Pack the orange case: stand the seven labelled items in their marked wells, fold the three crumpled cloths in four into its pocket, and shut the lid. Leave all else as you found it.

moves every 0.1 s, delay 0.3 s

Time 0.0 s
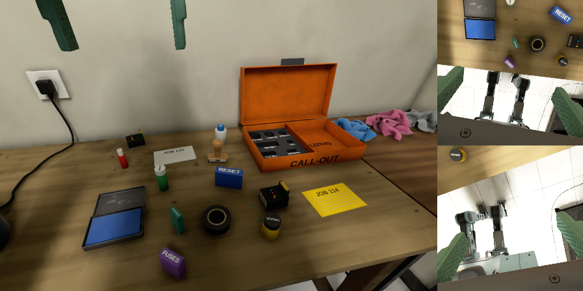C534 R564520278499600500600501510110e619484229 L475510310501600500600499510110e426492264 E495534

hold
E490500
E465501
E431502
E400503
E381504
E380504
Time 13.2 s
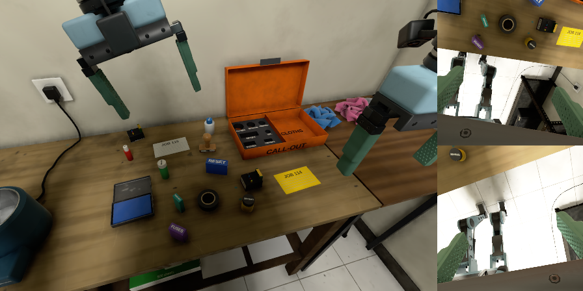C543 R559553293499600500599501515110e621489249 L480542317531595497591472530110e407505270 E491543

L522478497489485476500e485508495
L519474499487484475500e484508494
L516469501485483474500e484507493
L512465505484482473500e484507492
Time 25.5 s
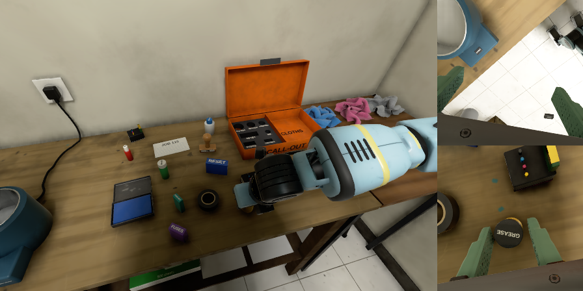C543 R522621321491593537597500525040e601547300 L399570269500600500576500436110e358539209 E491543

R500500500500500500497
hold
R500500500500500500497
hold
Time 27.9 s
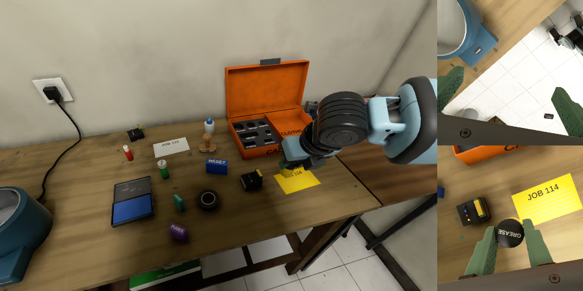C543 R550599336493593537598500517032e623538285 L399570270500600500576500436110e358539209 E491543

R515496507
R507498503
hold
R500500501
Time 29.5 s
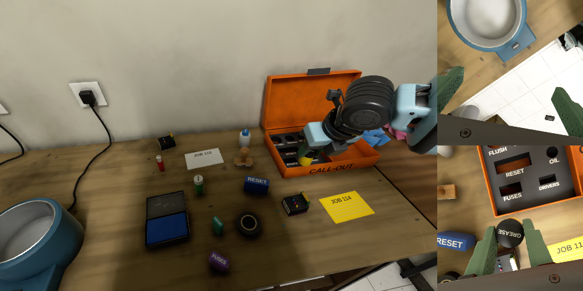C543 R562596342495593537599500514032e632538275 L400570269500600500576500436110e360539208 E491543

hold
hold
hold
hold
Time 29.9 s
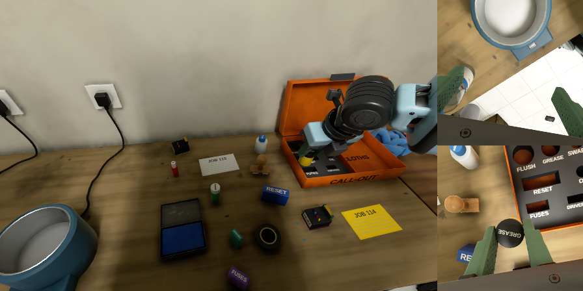C543 R562596342495593537599500514032e629538278 L400570269500600500576500436110e358539209 E491543

hold
hold
R500500499
hold
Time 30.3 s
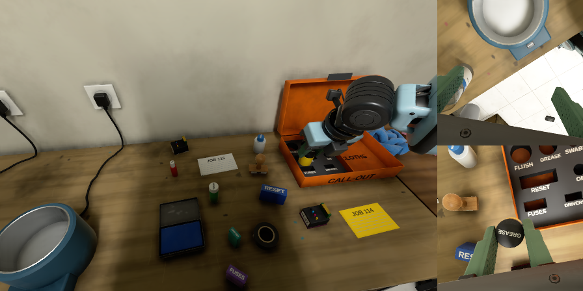C543 R562596343495593537599500514032e629538278 L399570269500600500576500436110e358539209 E491543

hold
R504501507
R508501514
R512502521
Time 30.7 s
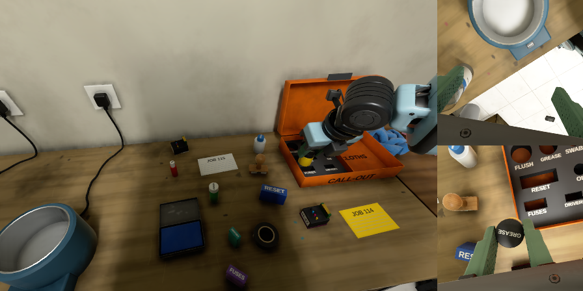C543 R562596342495593537599500514032e629538279 L399570269500600500576500436110e358539209 E491543

R515503525
R516504527
R516503528501500500500
R516502529
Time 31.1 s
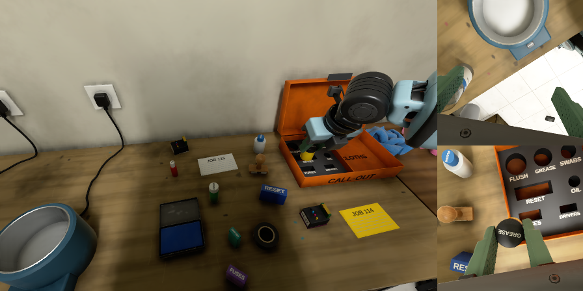C543 R566597349495593537599500514032e628538279 L399570269500600500576500436110e358539209 E491543

R517503529
R517503529e491499509
R516504528501501499500
R515505528
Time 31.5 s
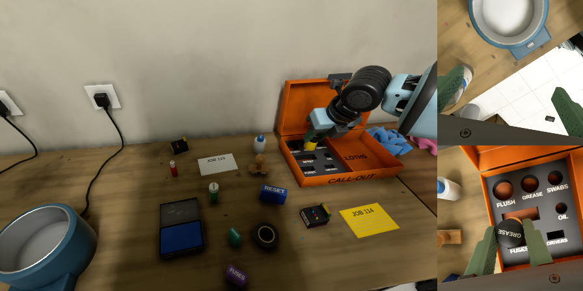C543 R572598362494593537599500514032e626540282 L399570269500600500576500436110e358539209 E491543

R514510525
R509514519
R505519512
R501517507
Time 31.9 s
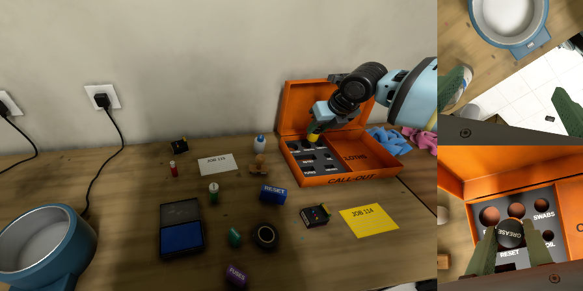C543 R579601374495593537599500514032e622541286 L399570270500600500576500436110e358539209 E491543

R500513504
hold
R500502500
hold
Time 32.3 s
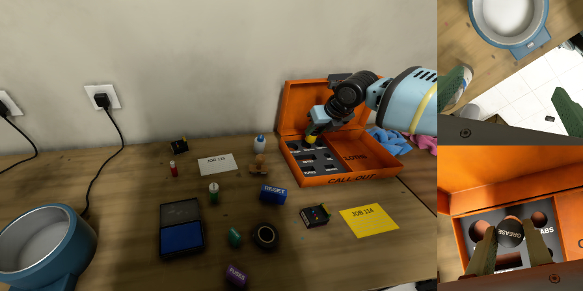C543 R581608379495593537599500514032e618544290 L399570270500600500576500436110e358539209 E491543

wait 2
R499502499
R497504499
R497505499
R498504500
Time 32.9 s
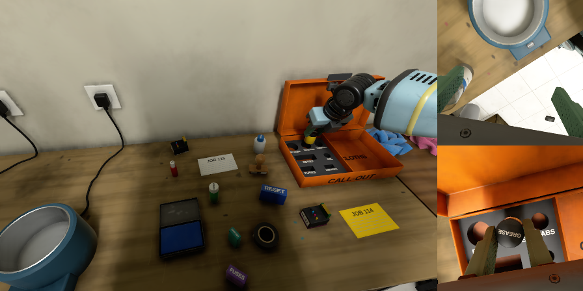C543 R581609379495593538599500514032e618545290 L399570270500600500576500436110e358539209 E491543

R499504500
R499504500
R500505499
R500505500
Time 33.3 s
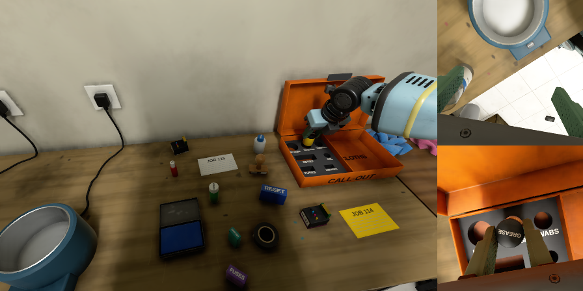C543 R580611379495593538599500514032e618546290 L399570270500600500576500436110e358539209 E491543

R501505500
R500504500
R500504500
R500505500
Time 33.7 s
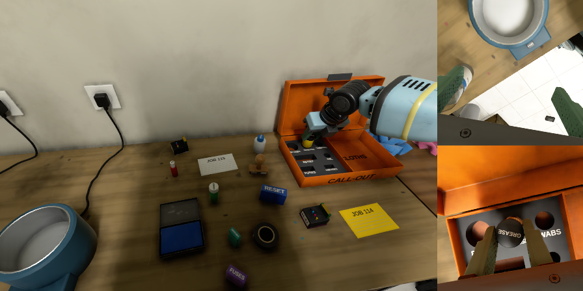C543 R580613379495593538599500514032e617547290 L399570270500600500576500436110e358539209 E491543

R500505500
R500505500e499498501
R500504500
R500504500
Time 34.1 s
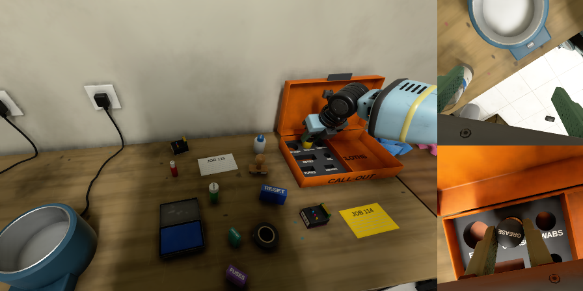C543 R580615379495593538599500514032e617548291 L399570270500600500576500436110e358539209 E491543

R500504500
R500505500
R500504500
R500504500
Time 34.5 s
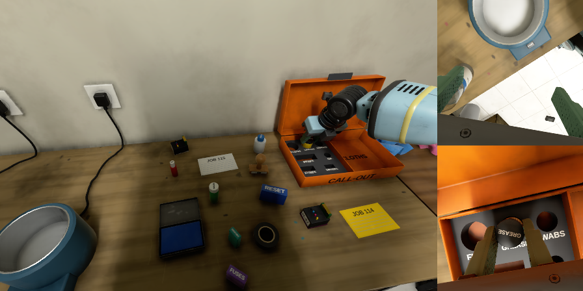C543 R580617379495593538599500514032e617547291 L399570269500600500576500436110e358539209 E491543

R500505500
R500505500
R500504500
R500503499
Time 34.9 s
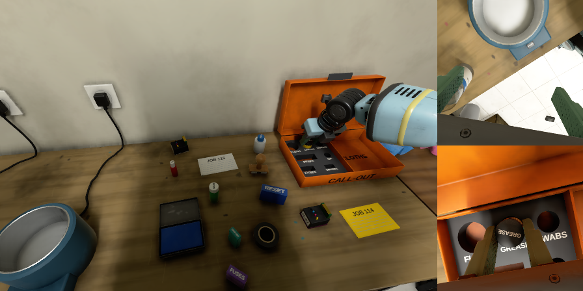C543 R580619379495593538599500514032e617548291 L399570269500600500576500436110e358539209 E491543

R500500500
hold
hold
hold
hold
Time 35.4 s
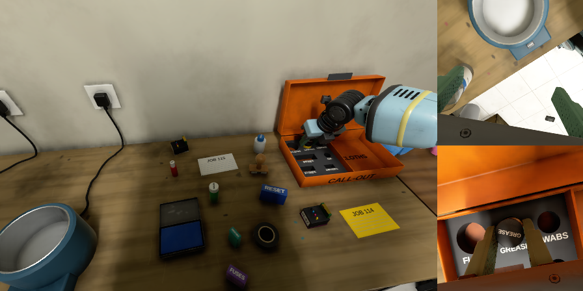C543 R580620379495592538599500514032e616548291 L399570269500600500576500436110e358539209 E491543

hold
R500500499500500500512
hold
hold
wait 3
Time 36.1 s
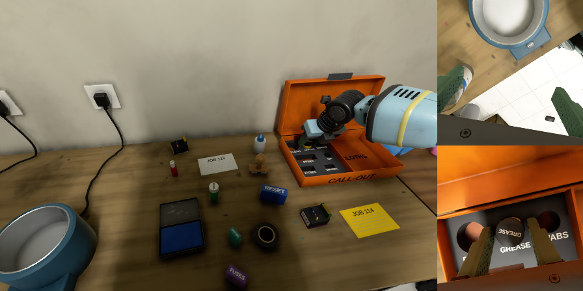C543 R580620379495593538599500514044e616548291 L399570269500600500576500436110e358539209 E491543

R500490498
R500479496500500500503
R499469495
R496464494
R486465495
R475471496e493486505
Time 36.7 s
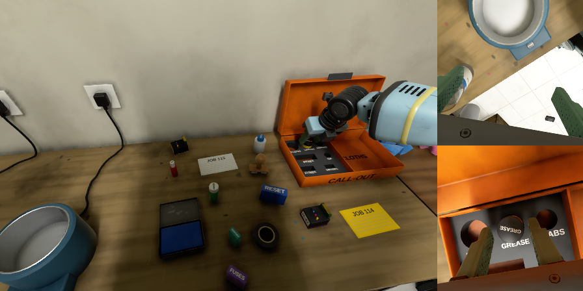C543 R580615378495592538599500514047e618547290 L399570269500600500576500436110e358539209 E491543

R464482497e486488510
R459491499e480491514
R457496501
R456498501
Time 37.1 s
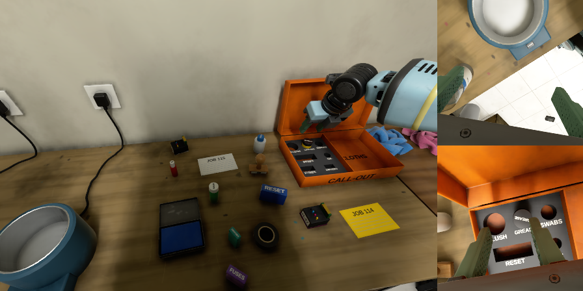C543 R574601376495592538599500514047e618541289 L399570269500600500576500436110e358539209 E491543

R456498500
R458499501
R466506503e476501512
R475515505499499500500e478503510
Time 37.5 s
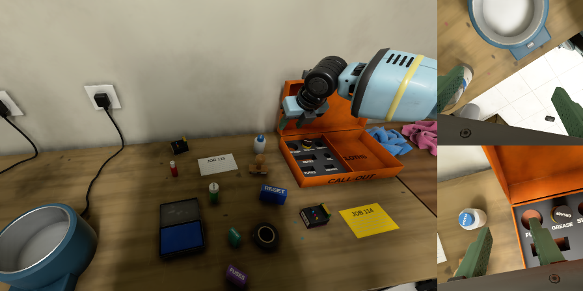C543 R556599375495593538599500514047e609539296 L399570270500600500576500436110e358539209 E491543

R485517505
R492513505
R498509502
hold
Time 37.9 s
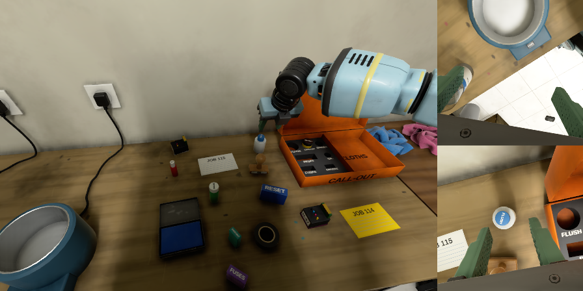C543 R541601376495593537599499514047e598539301 L399570269500600500576500436110e358539209 E491543

R500500500
hold
hold
R499503501
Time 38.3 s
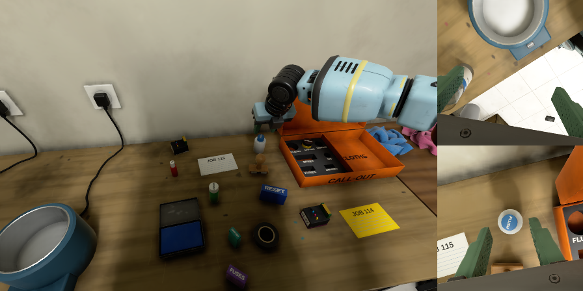C543 R539605378495593537599500514047e595541303 L399570269500600500576500436110e358539209 E491543

R499507502
R498511503501501501500
R498514504
R499515503
R499515502
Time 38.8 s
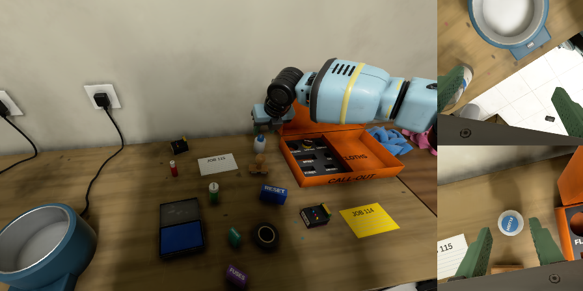C543 R538607378495593537599500514047e595542303 L399570269500600500576500436110e358539209 E491543

R499511501
R500507500
R500503500
hold
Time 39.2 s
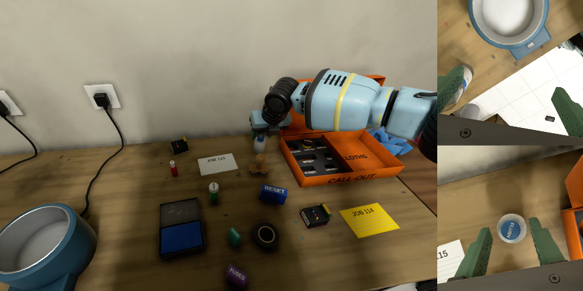C543 R537613379495593538599500513047e593546303 L399570269500600500576500436110e358539209 E491543

R500500501
hold
R500500500500500500497
hold
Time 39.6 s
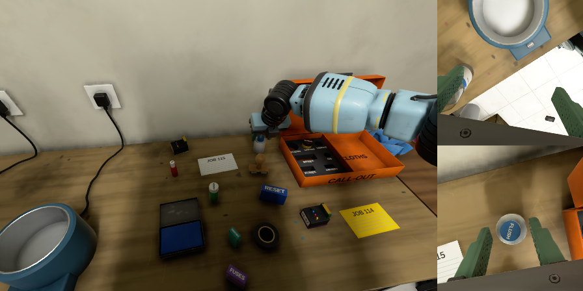C543 R537614379495592538599500513047e593547304 L399570269500600500576500436110e358539209 E491543

hold
R500500500500500500497
hold
R500500500500500500497
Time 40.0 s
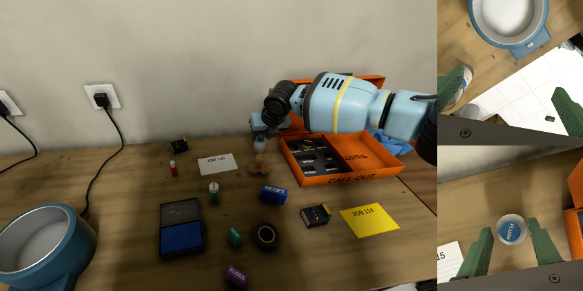C543 R537614379495592538599500513044e593547304 L399570269500600500576500436110e358539209 E491543

hold
R500500500500500500497
hold
R500500500500500500497
